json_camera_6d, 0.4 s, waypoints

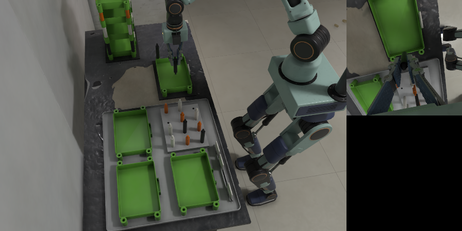R 8 -241 1358, 2 60 80, 99 -15 9, 15. Base. Camera 1128, -1 -60 -80
{"arm": {"position": [0.008, -0.241, 1.358], "rotation": [-0.170, -0.787, 0.593, 0.985, -0.146, 0.088], "gripper": 0.015}, "base": [0.000, 0.000, 0.000]}

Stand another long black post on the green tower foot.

{"arm": {"position": [0.032, -0.351, 1.478], "rotation": [-0.169, -0.791, 0.588, 0.985, -0.147, 0.085], "gripper": 0.000}, "base": [0.000, 0.000, 0.000]}
